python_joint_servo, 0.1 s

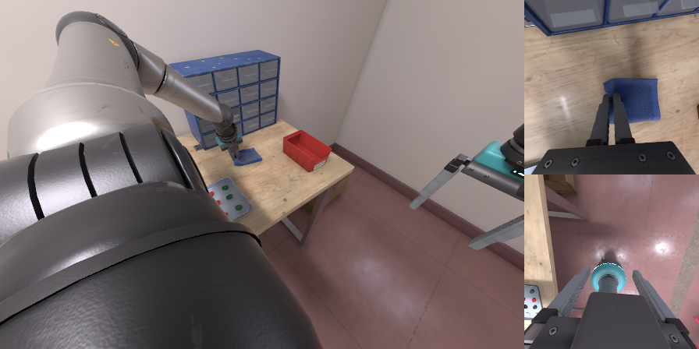R joints 94 18 -83 93 -86 98 -105, 400 4 989, 0 0 -100, 0 -100 0, 80. L joints -1 103 -44 95 81 -33 -86, 280 567 797, 21 23 -95, 97 -15 18, 6. Torso joints 211. Camera 56 65 1262, 40 56 -72, 82 -58 0
right.servo_j([1.639, 0.321, -1.445, 1.618, -1.498, 1.714, -1.835])
right.gripper.move(0.080)
left.servo_j([-0.022, 1.795, -0.765, 1.652, 1.418, -0.581, -1.497])
left.gripper.move(0.006)
torso.move(0.211)

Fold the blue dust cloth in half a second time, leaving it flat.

right.servo_j([1.637, 0.318, -1.447, 1.616, -1.501, 1.713, -1.834])
left.servo_j([0.093, 1.752, -0.843, 1.641, 1.383, -0.627, -1.506])
left.gripper.move(0.000)
torso.move(0.213)
